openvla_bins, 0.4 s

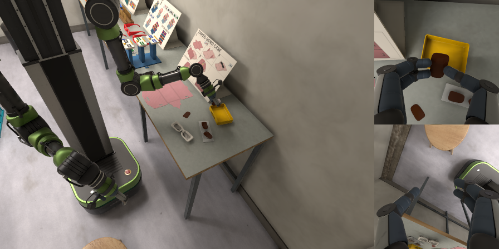R -283 290 843, 2 64 77, -95 -24 22, 67, tips 0 -43 145, 12 42 146, -12 41 146. L 165 -128 1249, 40 47 79, 39 69 -61, 21, tips 0 21 129, 12 -17 131, -12 -17 130. Base. Camera 949, 8 -64 -76

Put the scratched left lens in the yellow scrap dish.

128 128 128 128 128 128 137 128 128 128 128 128 128 128 128 128 150 139 132 141 163 136 12 128 128 128 128 128 128 128 128 128 128 128 128
